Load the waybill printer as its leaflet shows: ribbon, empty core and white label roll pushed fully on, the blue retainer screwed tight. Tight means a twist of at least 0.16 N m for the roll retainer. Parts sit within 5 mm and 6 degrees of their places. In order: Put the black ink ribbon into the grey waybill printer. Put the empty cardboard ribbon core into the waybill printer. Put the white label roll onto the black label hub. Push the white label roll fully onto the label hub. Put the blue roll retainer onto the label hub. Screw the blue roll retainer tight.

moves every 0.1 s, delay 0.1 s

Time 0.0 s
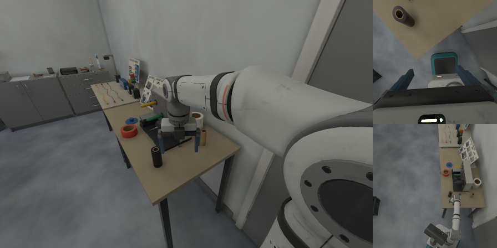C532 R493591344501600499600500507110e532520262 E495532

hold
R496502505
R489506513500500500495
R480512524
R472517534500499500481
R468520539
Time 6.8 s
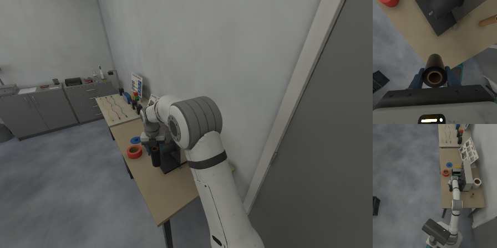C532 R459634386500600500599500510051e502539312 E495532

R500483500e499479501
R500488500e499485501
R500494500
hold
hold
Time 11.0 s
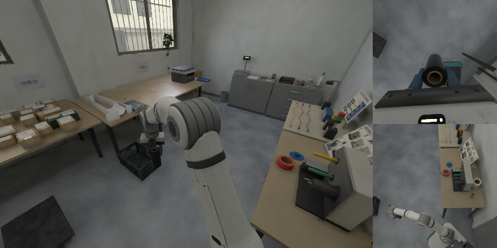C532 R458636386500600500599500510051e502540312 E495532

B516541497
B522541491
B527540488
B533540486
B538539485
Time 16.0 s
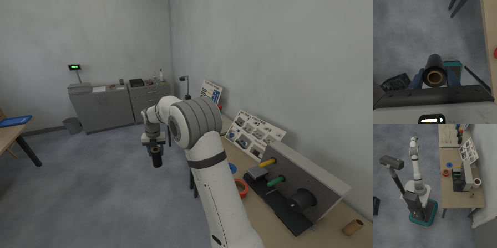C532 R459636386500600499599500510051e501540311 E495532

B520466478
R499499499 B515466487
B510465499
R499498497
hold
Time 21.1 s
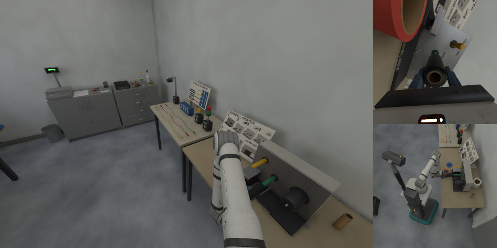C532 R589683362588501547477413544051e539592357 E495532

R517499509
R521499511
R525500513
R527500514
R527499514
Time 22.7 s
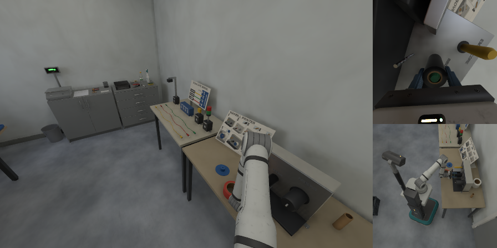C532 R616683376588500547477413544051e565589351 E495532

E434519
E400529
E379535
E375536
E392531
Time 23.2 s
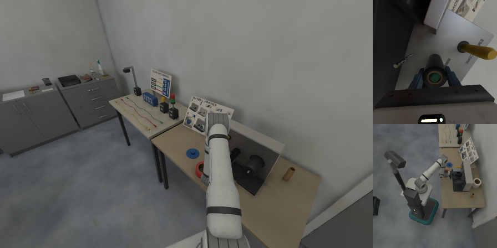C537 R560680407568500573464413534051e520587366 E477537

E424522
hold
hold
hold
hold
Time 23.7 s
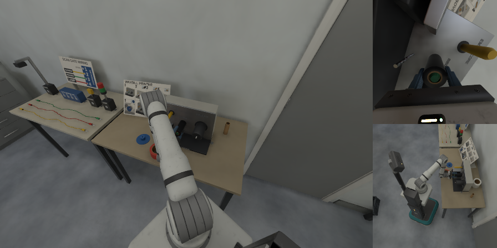C544 R485678418535500594453413518051e464584365 E454544

hold
hold
R500500500 B500500500
hold
hold
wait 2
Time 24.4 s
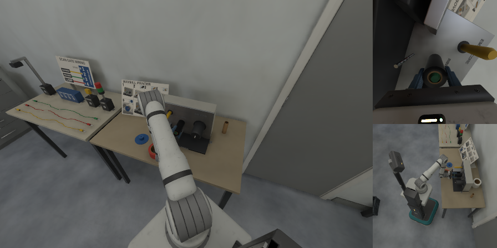C544 R484678418534501594454413518051e463584365 E454544

R500499500500500500513
hold
hold
hold
R499500495
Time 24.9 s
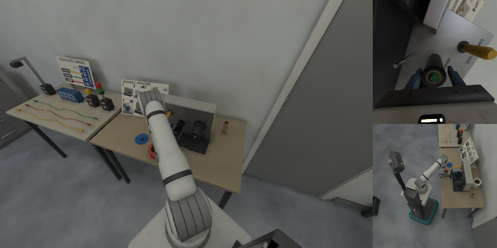C544 R484677418534501594454413518064e462584365 E454544

R495500486
R490500474500500500505
R486500463
R489497463499501500500
R497491473498504501500
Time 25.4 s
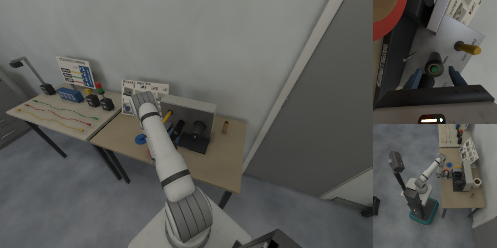C544 R480677407534501594453413518069e456584362 E454544

R509482487495508503500
R520475498493512505500
R527469505491515507500
R532466509490517507500
R534464511490517507500
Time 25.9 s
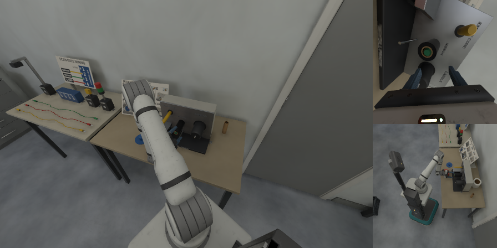C544 R487667403549514586465413534069e456569354 E454544

R536465512490516508500
R538465513490515508497
R540465513490515509500
R541465513490515509495
R542466513491515510500
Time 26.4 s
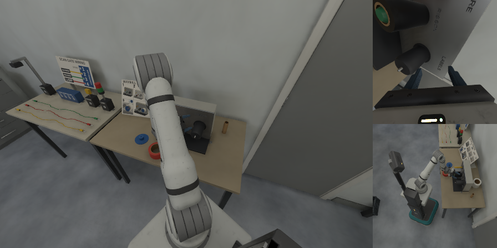C544 R506649409567535565489418556064e475543342 E454544

R543467513491514511500
R544467512492513511500
R545468512492512512495
R546471513492512513500
R547476514492512514500
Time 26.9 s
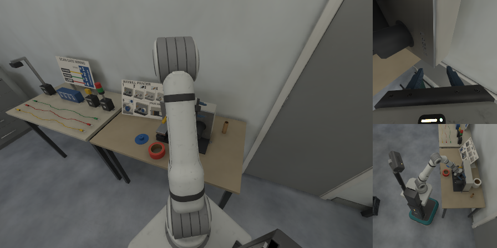C544 R528633415570557542519428567059e492530330 E454544

R547483514493512514500
R546492513494511515497
R543501513494510515500
R540511514494510516500
R536519515495510516500
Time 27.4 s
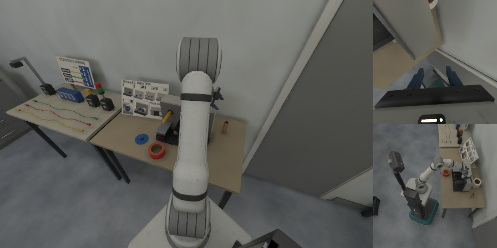C544 R551628422559578521549445568056e505531331 E454544

R533527515495509517500
R530533515496508517500
R528537515496508518500
R527540516497508518500
R524542516497508518500
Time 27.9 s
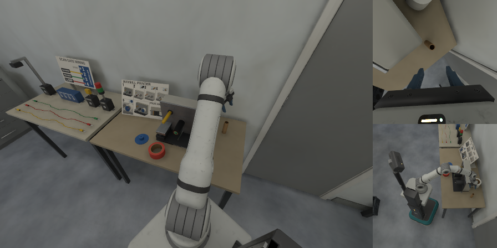C544 R566643429534594507572469562056e519544345 E454544

R520544516498508518500
R513547517498507518500
R506550518499507517500
R500546515499506513500
R498537510500504508500
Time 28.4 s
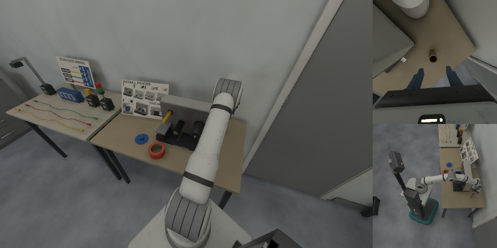C544 R573667438505600500586496552056e534569358 E454544

R498523504
hold
hold
R500499500500500500500
R500500500
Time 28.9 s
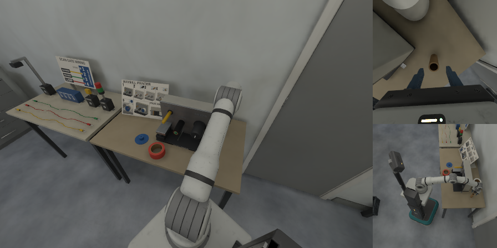C544 R573675439500600500587499550056e537579362 E454544

hold
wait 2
R500510498
R500520495
R500527495
R500526497
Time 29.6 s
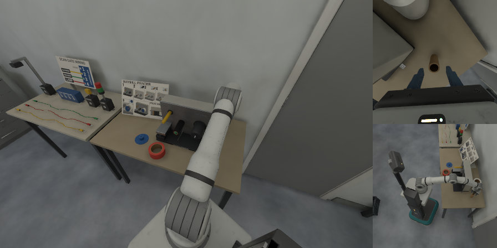C544 R573679439500600500587500550056e538580362 E454544

R499524499
R500521500
R500512500
R500504500
R500500500
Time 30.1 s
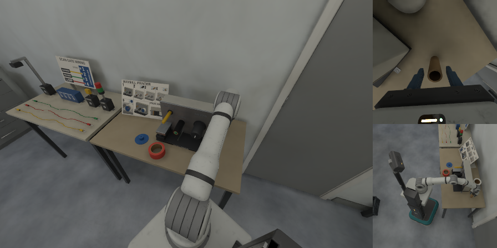C544 R573690438500600500587500550056e538586364 E454544

R500500500500500500472
hold
hold
hold
hold
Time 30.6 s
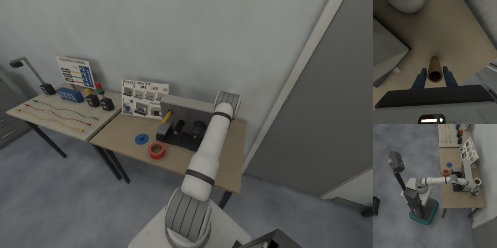C544 R573690438500600500587500550037e538586364 E454544

hold
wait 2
R500489500
R500478497
R499472486500499497500
R498474472500498495500
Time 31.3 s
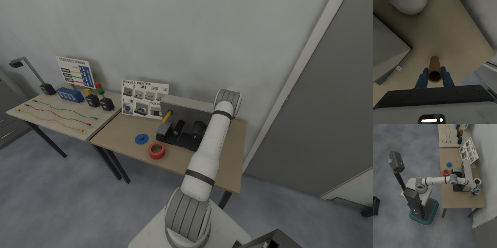C544 R573684437501600500587499550031e538583363 E454544

R496478459499497492500
R493482449499497490500
R487487445499496489500
R481488446499496488500
R473489451499495488500
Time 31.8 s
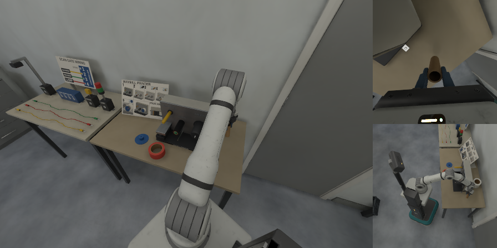C544 R569675415516599500583486555031e532558352 E454544

R466490456499494489500
R459491463498494489500
R454493468498494489500
R450494474498493489500
R448495477499493489500
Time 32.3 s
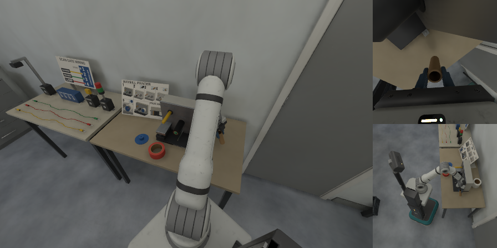C544 R550671395536593501572472563031e517541342 E454544

R448496479499493488500
R447497481500492488500
R446498483502491488500
R446499484503491488500
R446501486504490487500
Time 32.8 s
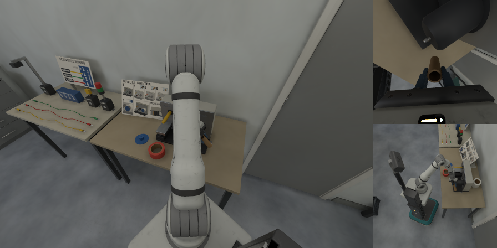C544 R523669385554584509555457572031e497536339 E454544

R446502489506489487500
R448501492508488487500
R452500495509487488500
R457499497509487489500
R461498500509487489500
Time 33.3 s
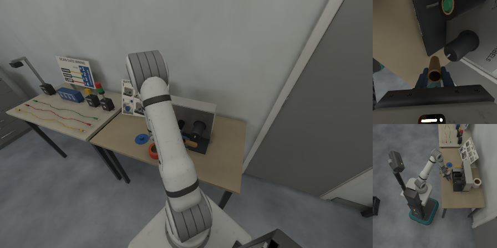C544 R498669381567567531528438574031e472540338 E454544

R464496502510486490500
R466495504511486490500
R468494505511486491500
R469495505511486491500
R470494505511486491500
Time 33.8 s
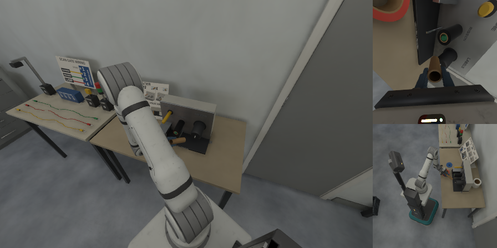C544 R480667383567548558499424564031e454547335 E454544

R470494505512486491500
R470493506512486491500
R471493506512486491500
R471492506512485492500
R471492505512485492500
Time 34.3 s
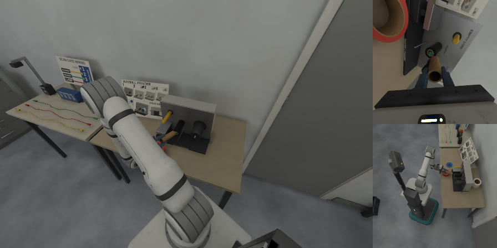C544 R465663386555524580473415544031e440556333 E454544

R471492505512486492500
R472493504511486492500
R477494503509488494500
R484496502507492496500
R492498501504496498500
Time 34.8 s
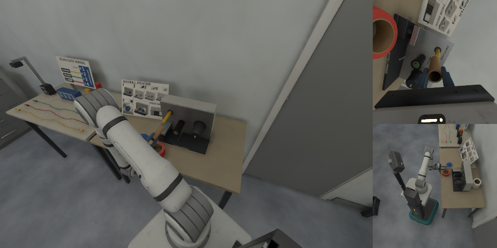C544 R452660388537503593455413520031e432565332 E454544

R497499500
hold
R500499500
hold
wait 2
R504500509500499500500
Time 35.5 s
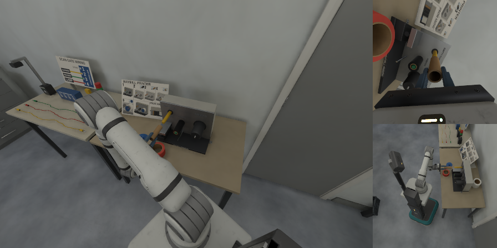C544 R450660388535500594453413517031e431567332 E454544

R507500518
R510500523
R508500521
R506500517
R506500517500499500500
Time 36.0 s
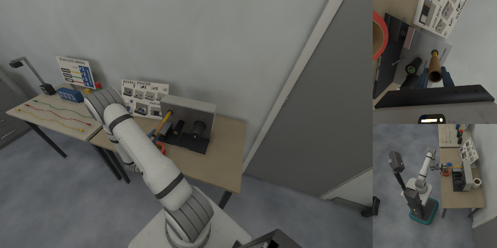C544 R453660396534500594453413517031e436567338 E454544

R508500521
R510500526
R511500530
R512500531
R512499531
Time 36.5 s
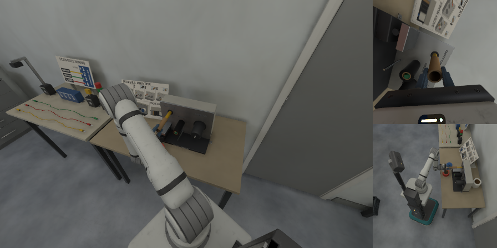C544 R457660408533500594453413517031e443567345 E454544

R512499531
R510499527
R509500522
R506500516
R504500511
